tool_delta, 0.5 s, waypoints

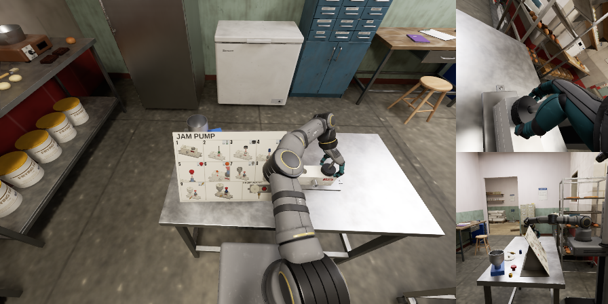R 425 648 454, 0 100 0, 59 0 -81, 55, tips 11 5 104, 20 73 106, 5 73 106. Base. Head 2 50. Camera 1546, 0 77 64, 100 0 0

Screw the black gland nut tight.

R499499499500499377506t502497500i500503500m500503500 B500500500
